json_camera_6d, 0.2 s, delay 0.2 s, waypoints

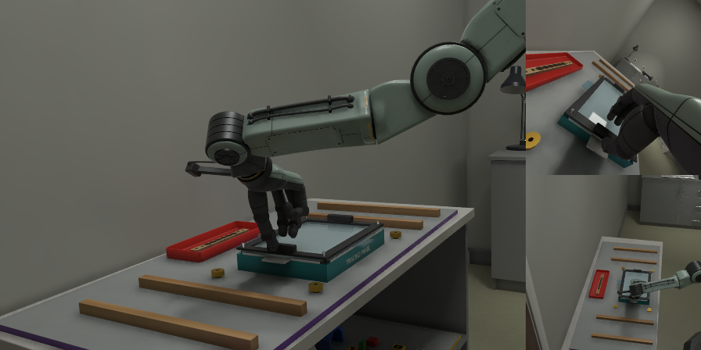R 33 113 1118, 18 94 30, 51 -35 79, 36, tips 19 28 148, 31 82 150, 8 83 150, -13 49 79. Base. Camera 370, -6 -99 -15
{"arm": {"position": [0.033, 0.113, 1.118], "rotation": [-0.843, -0.010, 0.538, 0.507, -0.353, 0.787], "gripper": 0.036, "thumb": [0.019, 0.028, 0.148], "index": [0.031, 0.082, 0.150], "middle": [0.008, 0.083, 0.150], "ring": [-0.013, 0.049, 0.079]}, "base": [0.000, 0.000, 0.000]}

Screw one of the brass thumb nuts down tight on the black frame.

{"arm": {"position": [0.044, 0.103, 1.095], "rotation": [-0.929, 0.201, 0.310, 0.285, -0.145, 0.947], "gripper": 0.034, "thumb": [0.019, 0.029, 0.148], "index": [0.030, 0.083, 0.150], "middle": [0.008, 0.084, 0.150], "ring": [-0.014, 0.049, 0.079]}, "base": [0.000, 0.000, 0.000]}
